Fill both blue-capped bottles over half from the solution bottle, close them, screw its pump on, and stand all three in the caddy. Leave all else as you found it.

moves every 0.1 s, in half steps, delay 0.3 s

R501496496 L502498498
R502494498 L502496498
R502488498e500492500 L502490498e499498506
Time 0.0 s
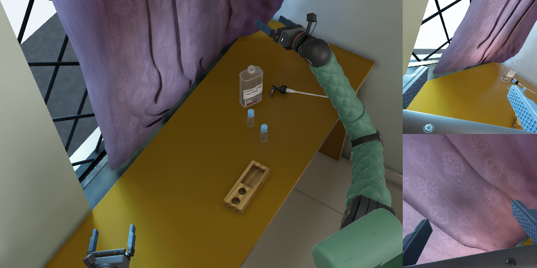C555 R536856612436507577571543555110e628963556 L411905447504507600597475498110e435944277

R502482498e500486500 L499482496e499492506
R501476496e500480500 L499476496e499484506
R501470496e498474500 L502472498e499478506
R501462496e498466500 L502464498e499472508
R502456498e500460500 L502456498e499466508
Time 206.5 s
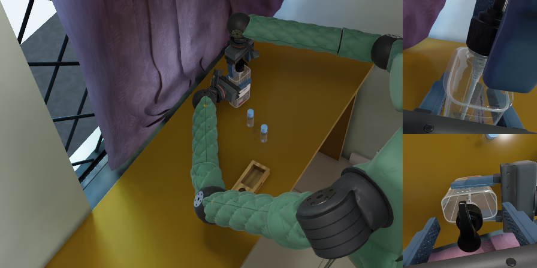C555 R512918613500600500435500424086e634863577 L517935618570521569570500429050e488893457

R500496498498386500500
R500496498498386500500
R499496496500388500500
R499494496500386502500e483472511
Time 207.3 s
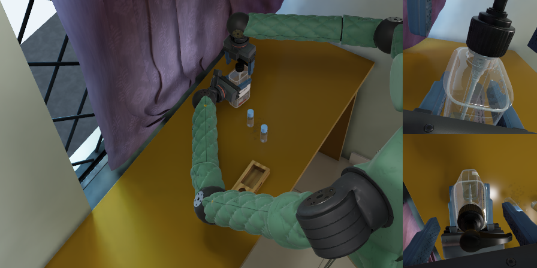C555 R512918614500600500586500449086e635851584 L517935618570521569570500429050e488893457

R500496498500386500500
R500496498500388500500e479478505
R499496496500388500500
R500494498500394500500
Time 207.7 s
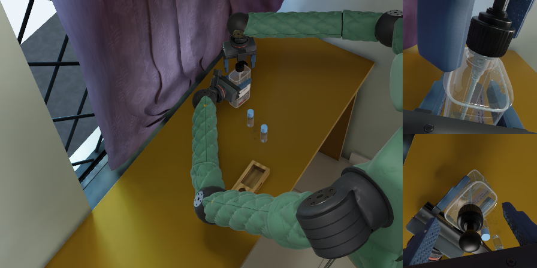C555 R512918613500600500596500528086e635846586 L517935618570521569570500429050e488893457

R499498496498434500500
R499496496500474500500
R499496496
R500496498500500500460
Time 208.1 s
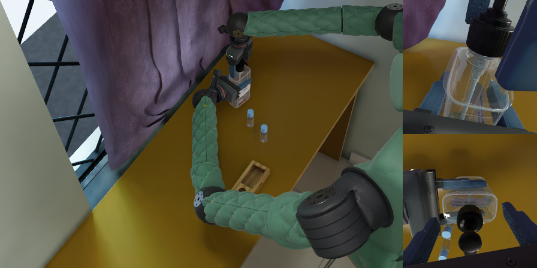C555 R512917614501600500546500589086e635841588 L517935618570521569570500429050e488893457

R500496498500502500460
R499496496500502500460
R499496496500500500460
R502496498500500500460
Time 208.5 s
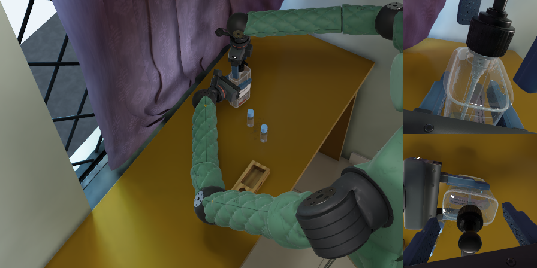C555 R512918614501600500535500593086e634841588 L517935618570521569570500429050e488893457

R500496498500500500460
R500496498500500500490
R499496496500500500490
R499496496502508502490
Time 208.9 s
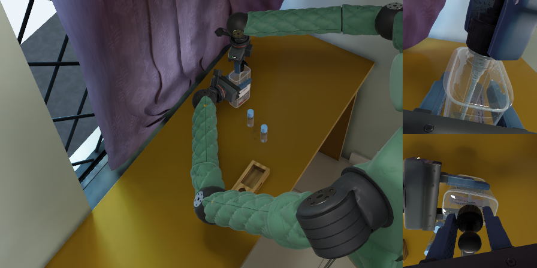C555 R512918614501600499536500593032e635841588 L517935618570521569570500429050e488893457

R499496496502546500500
R500496498500586500500e482518490
R500498498500610500500
R499496496502612500500
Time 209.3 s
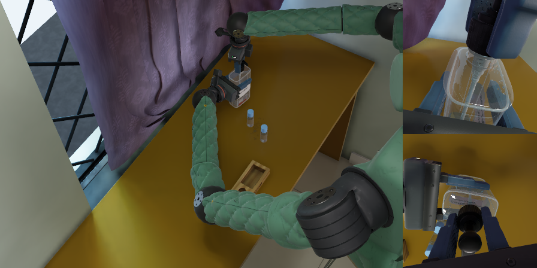C555 R512918614500600499536500593031e635841588 L517935618570521569570500429050e488893457

R499498496502614500500
R499498496500612500500e480524487
R500498498500616500500
R499498496502614500500
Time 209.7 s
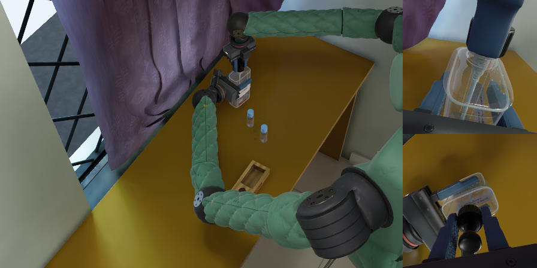C555 R512918614500600500589500546031e635845586 L517935618570521569570500429050e488893456

R499496496502614498500
R499498496500614498500
R500498498500616500500e477528483
R500498498500612500500
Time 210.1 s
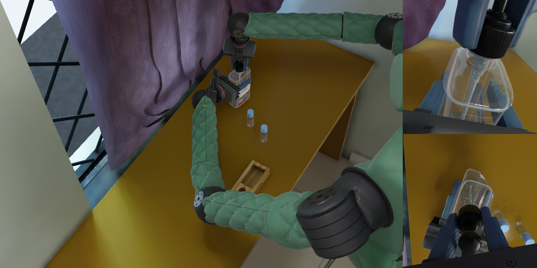C555 R512918614500600499597500478031e635850584 L517935618570521569570500429050e488893457

R499498496500616500500
R499498496500614498500
R499498496500614498500e475528481
R500498498500614500500
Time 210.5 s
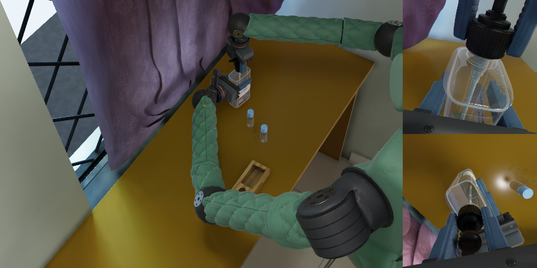C555 R512918614500600500541500409031e635855582 L517935618570521568570499429050e488893457

R500498498500616500500
R500498498500614500500
R497498496500614500500e470528476
R497498496500614500500
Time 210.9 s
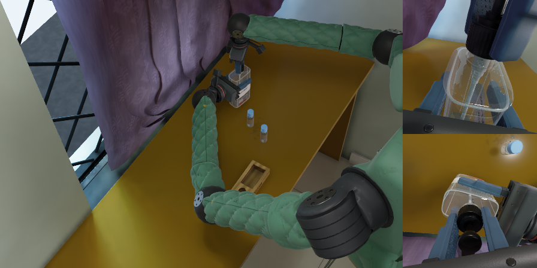C555 R512918613500600500462500408031e634862578 L517935618570521568570499429050e488893457

R500498498500614500500
R500498498500614500500
R500498498500612500500e470532472
R500498498500614500500
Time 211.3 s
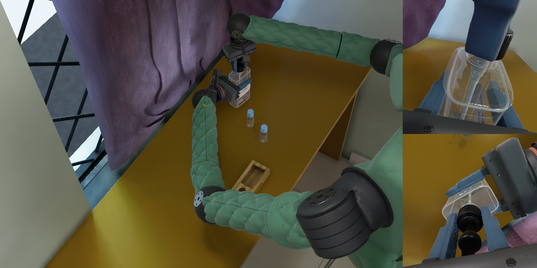C555 R512918613500600500406500465031e632868574 L517935618570521568570499429050e488893457

R500496498500612502500
R499498496500612500500e465530467
R500496498500614500500
R499496496500612500500
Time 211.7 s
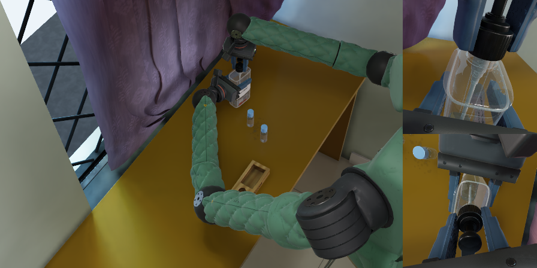C555 R512918614501600500411501546031e630876568 L517935618570521568570499429050e488893457

R500496498500614502500e460528461
R499498496500606500500
R500498498500566500500
R500498498500526500500
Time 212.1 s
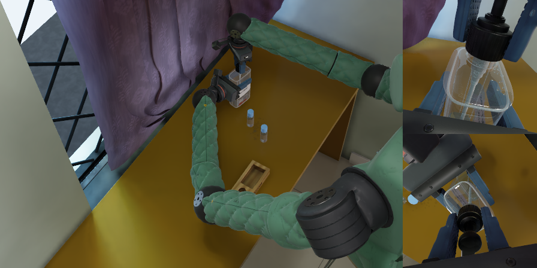C555 R512918614500600500471501596031e625884560 L517935618570521568570500429050e487893457

R500496498
hold
R502496498500498500540
R502496498500498500540
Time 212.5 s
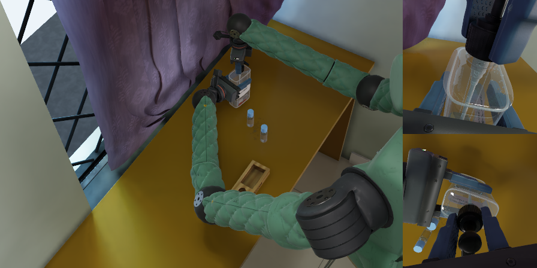C555 R512919613500600499522500598031e621888555 L517935618570521569570500429050e488893457

R500496498500500500540
R500496498500500500540
R499496496500500500526
hold
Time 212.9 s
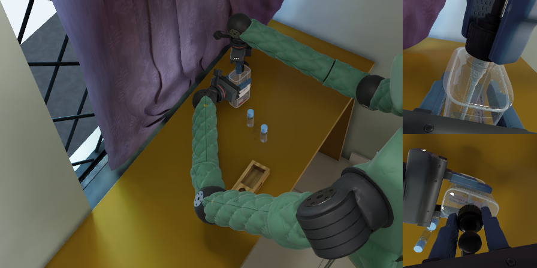C555 R512919614500600499522500598038e621888555 L517935618570521569570500429050e488893457

R502496498502492500500
R502496498500454502500
R500496498500414502500e509466537
R500496498500392500500
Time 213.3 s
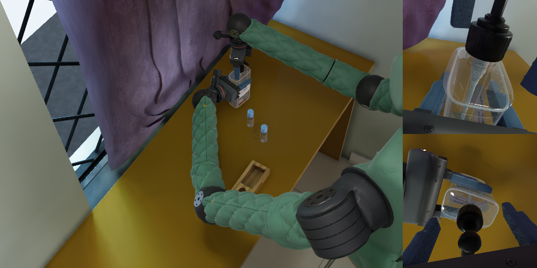C555 R512918613500600499522501598086e621888555 L517935618570521569570500429050e488893457

R502498500500386500500
R502496498498388500500e507456537
R502496498498386500500
R500494498500388500500
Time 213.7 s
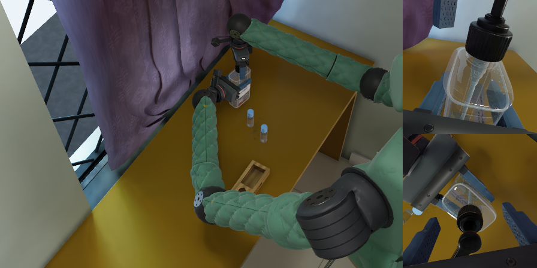C555 R511918613500600500481500598086e625884561 L517935618570521569570500429050e488893457

R499498496500386502500
R500496498498388502500e498460531
R500496498498390500500
R500494498500388500500
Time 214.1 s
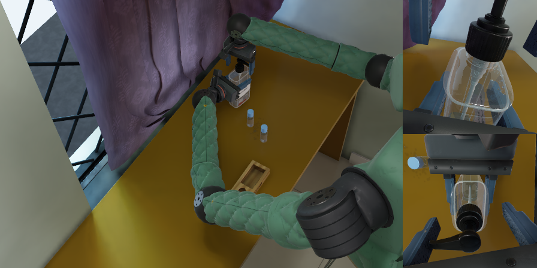C555 R512919613501600500410501543086e630876568 L517935618570521569570500429050e488893457

R501496496500388500500
R499496496500388500500e491462520
R500494498500388500500
R500496498498388500500
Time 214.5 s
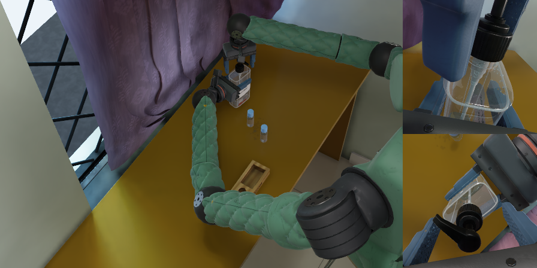C555 R512919614500600500404500474086e632868574 L517935618570521569570500429050e487893457

R500498498498386500500
R500496498500388500500
R500494498500386500500e486468514
R501496496500388500500
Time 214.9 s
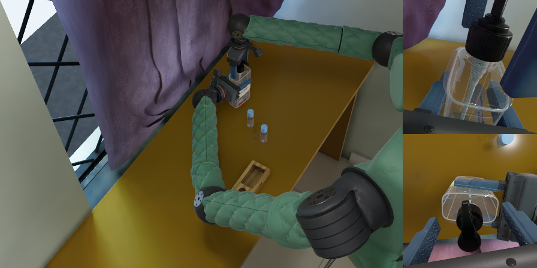C555 R512918613500600500463500407086e634861578 L517935618570521569570500429050e488893457

R500496498500388500500
R499496496500388500500
R499494496500388502500e481472511
R499496496500386500500
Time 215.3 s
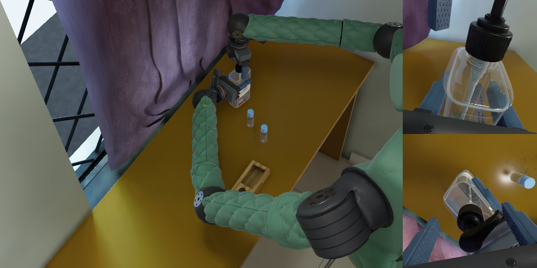C555 R512918614500600500542500409086e635855582 L517935618570521569570500429050e488893457

R500496498500386500500
R500496498498388500500
R502496498498388500500
R500496498500388500500
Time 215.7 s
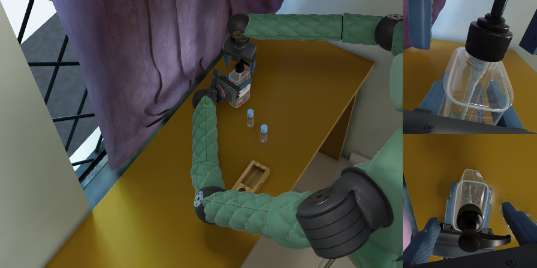C555 R512918614500600500595500469086e635849585 L517935618570521569570500429050e488893457

R499498496500386500500e480482503
R499496496500388502500
R499494496500394502500
R499496496500434500500
